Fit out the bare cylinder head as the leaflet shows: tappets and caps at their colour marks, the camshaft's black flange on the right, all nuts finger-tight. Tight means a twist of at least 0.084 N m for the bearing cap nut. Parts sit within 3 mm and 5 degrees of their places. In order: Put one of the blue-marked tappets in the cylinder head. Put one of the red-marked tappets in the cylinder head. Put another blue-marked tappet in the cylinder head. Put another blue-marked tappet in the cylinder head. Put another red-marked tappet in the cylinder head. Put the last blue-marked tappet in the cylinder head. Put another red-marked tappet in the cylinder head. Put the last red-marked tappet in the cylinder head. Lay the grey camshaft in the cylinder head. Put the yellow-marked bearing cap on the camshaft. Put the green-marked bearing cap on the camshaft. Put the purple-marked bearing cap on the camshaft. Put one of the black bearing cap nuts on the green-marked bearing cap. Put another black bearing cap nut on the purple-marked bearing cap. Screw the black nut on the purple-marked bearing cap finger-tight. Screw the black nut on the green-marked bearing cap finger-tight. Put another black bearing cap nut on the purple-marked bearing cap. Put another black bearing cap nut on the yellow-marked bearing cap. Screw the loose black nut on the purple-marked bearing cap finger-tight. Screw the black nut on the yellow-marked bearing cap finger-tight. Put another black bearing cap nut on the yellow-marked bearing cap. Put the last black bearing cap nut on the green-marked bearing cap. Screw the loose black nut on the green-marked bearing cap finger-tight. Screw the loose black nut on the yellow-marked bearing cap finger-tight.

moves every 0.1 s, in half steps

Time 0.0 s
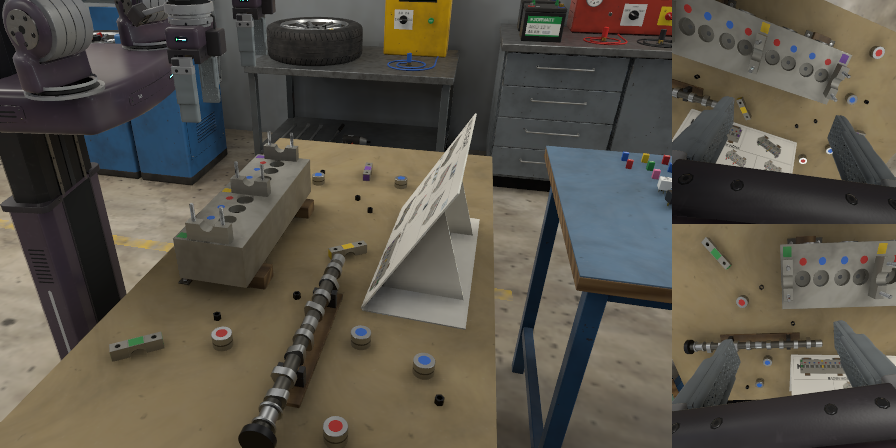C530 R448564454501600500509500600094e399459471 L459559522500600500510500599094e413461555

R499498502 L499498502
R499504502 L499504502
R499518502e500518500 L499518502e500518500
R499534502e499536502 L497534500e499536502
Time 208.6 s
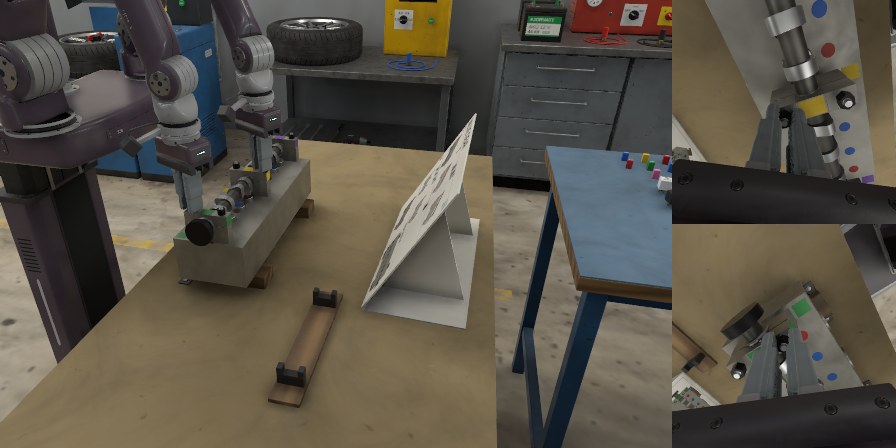C530 R436611460501600500428501570012e405491469 L461612505501600500437501577012e428501536

R498500503500608500500 L496500502500608500500
R498500503500610500500 L495500503500608500500
R498500503500610500500 L495500503502608501500
R498500503500608500500 L495500503502608501500
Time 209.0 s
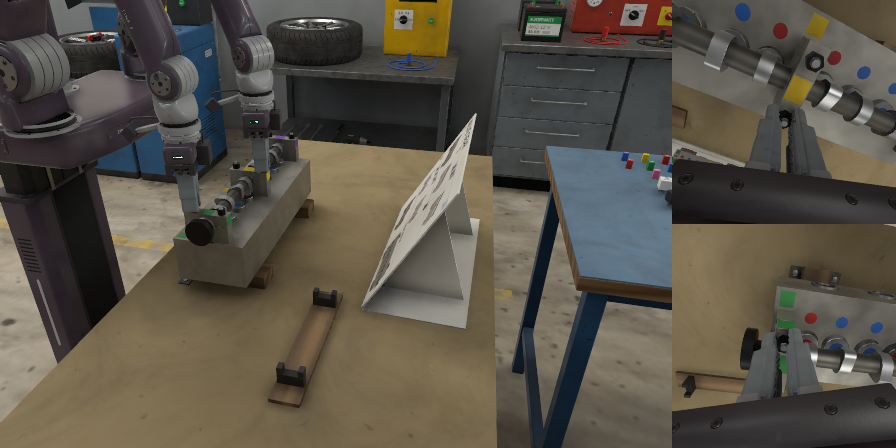C530 R436611460501600500501500600012e405491470 L461612504501600500512500599012e428501536

R498500503500608500500 L495500503502610501500
R498500503500608500500 L496500505502610501500
R498500503500610500500 L495500506502608501500
R498500503500610500500 L495500506502608501500
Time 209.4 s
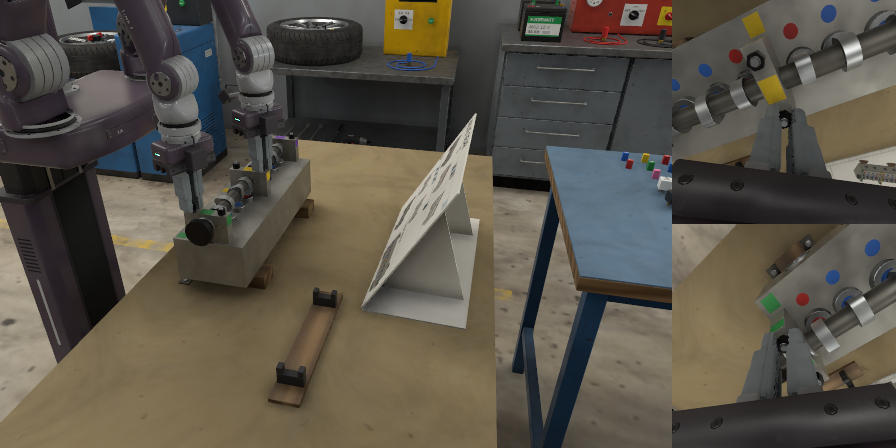C530 R436611460501600500566500575012e405491470 L461612504501600499574500568012e428501536

R498500503500608500500 L495500506501608498500
R498500503500608500500 L497500508501608498500
R498500503500608500500 L497500508503610500500
R498500503500608500500 L497500508503610500500
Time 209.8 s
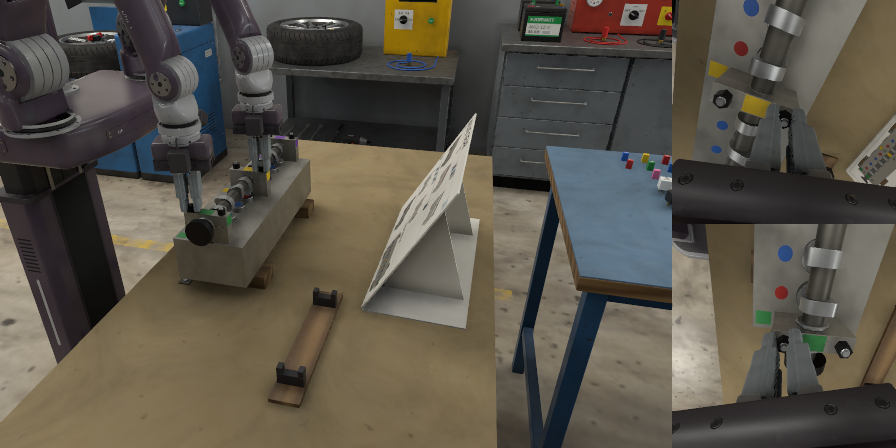C530 R436611460501600500600499495012e405491469 L461612504501600499599499483012e428501536

R498500503500610500500 L498500506503608500500
R498500503500610500500 L498500506503608500500
R498500503500608500500 L498500506503608500500
R498500503500608500500 L499500507500610500500
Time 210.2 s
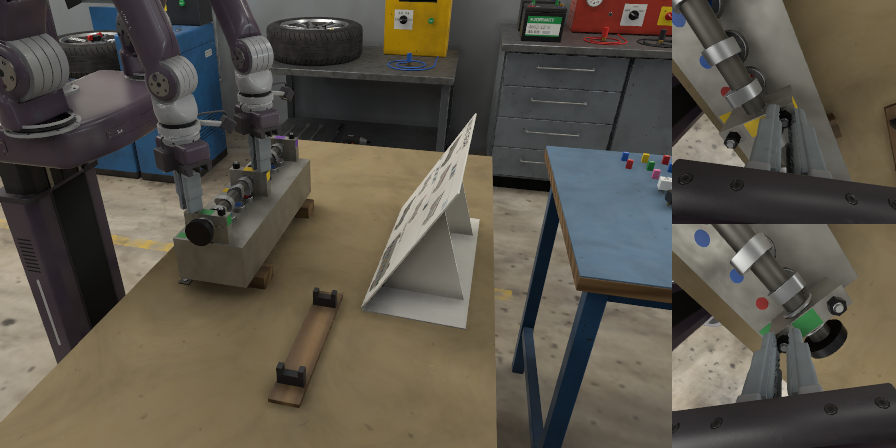C530 R436611460501600500565500424012e405491469 L461612504500600500557500418012e428501536

R498500503499586502500 L498500506500586500500
R498500503499544502500 L499500504500544500500
hold
hold
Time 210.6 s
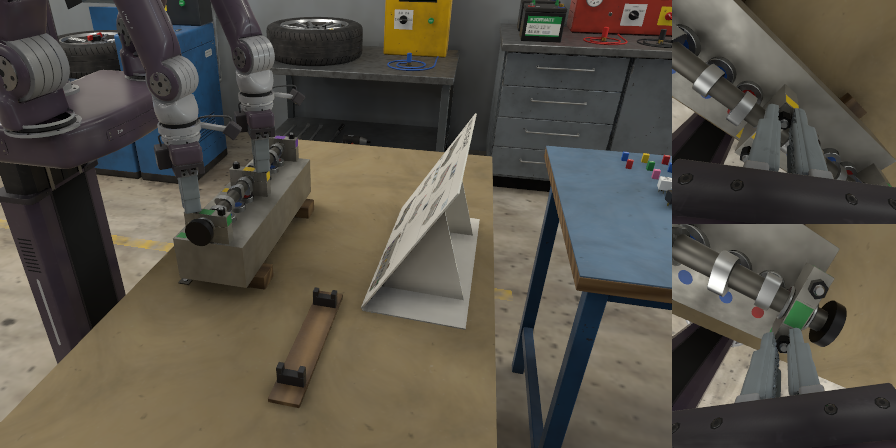C530 R436611460501600500541500409013e405491469 L461612504500600500530499405013e428501536

hold
R498500503500500500527 L496500505501500498527
hold
R500498503 L499498502500500500500
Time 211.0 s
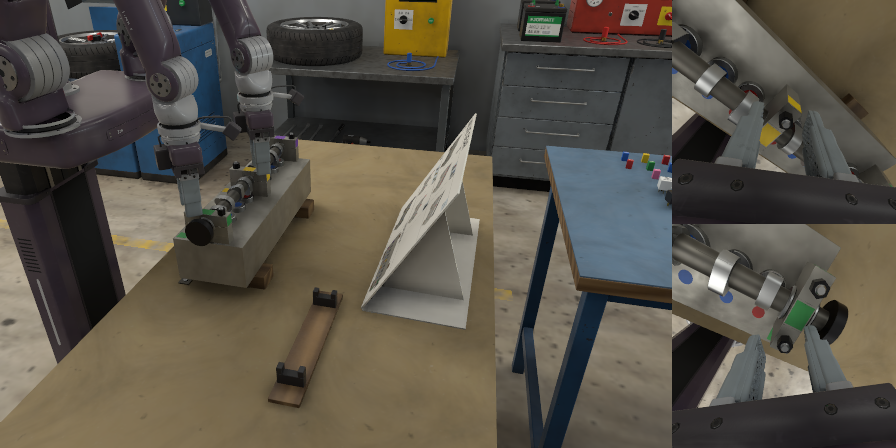C530 R435612460500600500541500409040e405492469 L460612505501600500530500405040e428501536

hold
R500478497 L501480506
R495446491 L501446511
R491422480 L504420524
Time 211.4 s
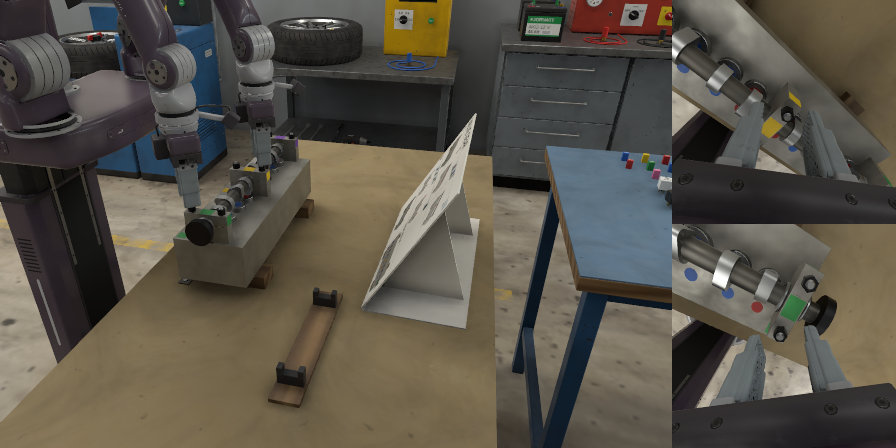C530 R435604458501600500541500409040e402488470 L461605506500600500530500405040e426498538

R486414466 L506412538
R488422460500502500500 L506422543
R492440465 L508442535502500501500
R496462479499502502500 L507466521
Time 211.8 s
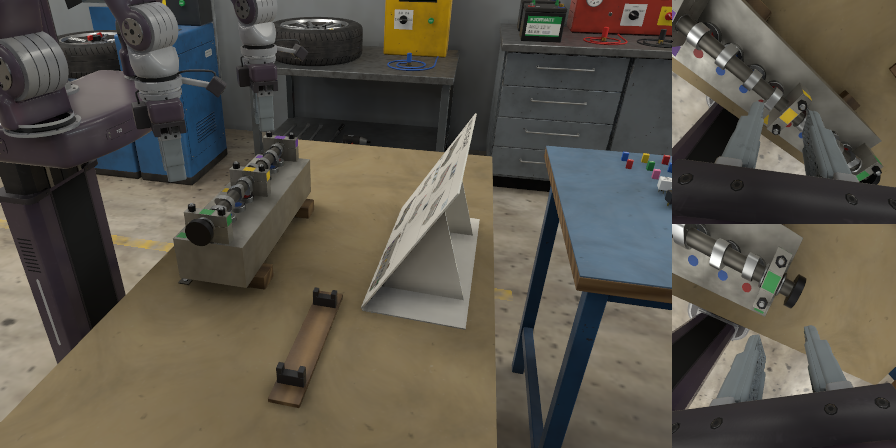C530 R433589451502600500540499408040e390481470 L463590514500600500530500405040e421489547

R497484490 L503484510
hold
R499498502500500500500 L499498502502500501500
hold
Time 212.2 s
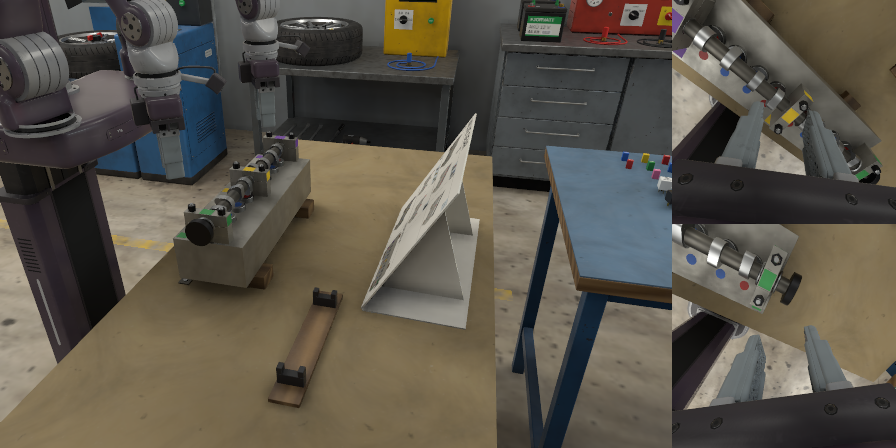C530 R433589450501600500540500408040e389481471 L463589514500600501530501405040e421489548

R499498502
hold
hold
hold
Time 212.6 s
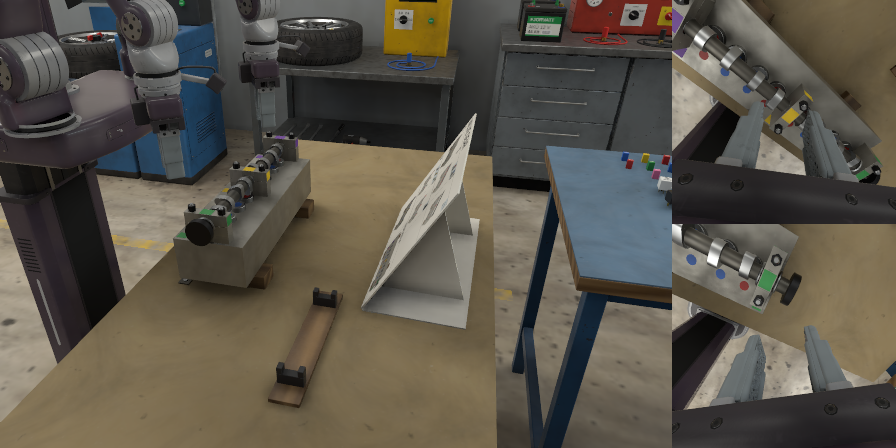C530 R433588450501600500540500408040e389481471 L463589514500600501530501405040e421489548

hold
hold
hold
hold
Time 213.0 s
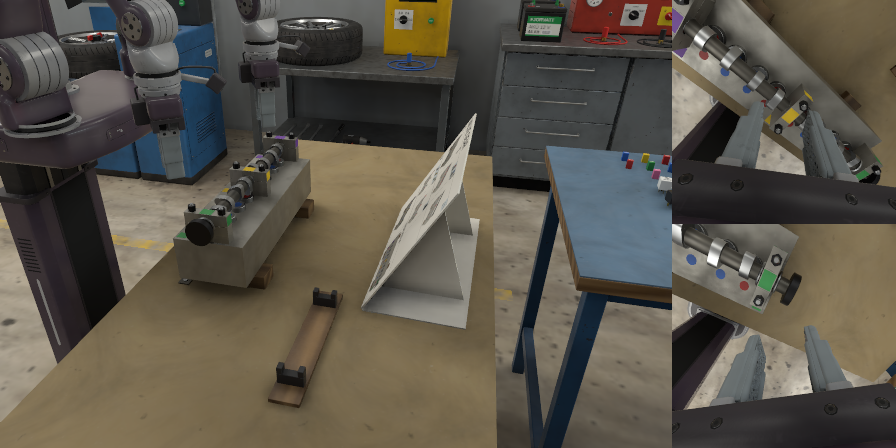C530 R433588450501600500540500408040e389481471 L463589514500600501530501405040e421489548

done
